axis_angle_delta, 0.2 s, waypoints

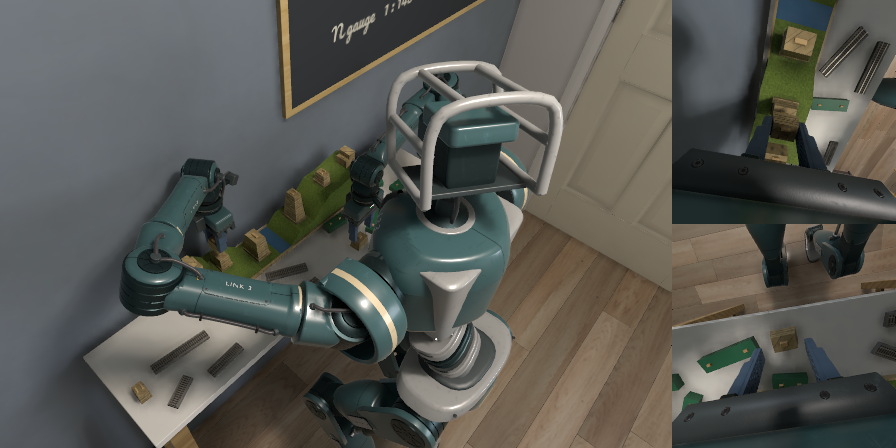R 291 -123 59, 0 0 -100, -6 100 0, 56. L 463 201 151, 0 1 -100, -100 1 0, 33. Base. Camera -199 566 1034, 42 -51 -75, -74 -67 3

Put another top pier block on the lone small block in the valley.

right position: 0.0 0.0 0.0
left position: -0.1 -0.1 -0.7; rotation: -0.70 -0.65 0.30 0.1; gripper: 0.0
base: 0.0 0.0 0.0
